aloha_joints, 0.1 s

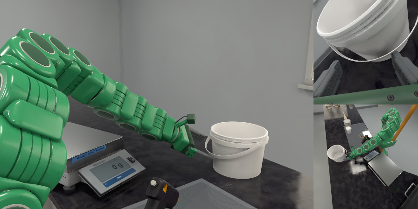R joints -14 11 -28 24 -44 6 -37, 761 271 73, 84 -21 -51, -43 -81 -38, 94. Camera 67 -431 464, 56 79 -24, 81 -58 0
[-0.250, 0.190, -0.492, 0.426, -0.766, 0.105, -0.654, 1.00]

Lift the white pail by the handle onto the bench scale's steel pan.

[-0.275, 0.176, -0.460, 0.428, -0.716, 0.112, -0.603, 1.00]
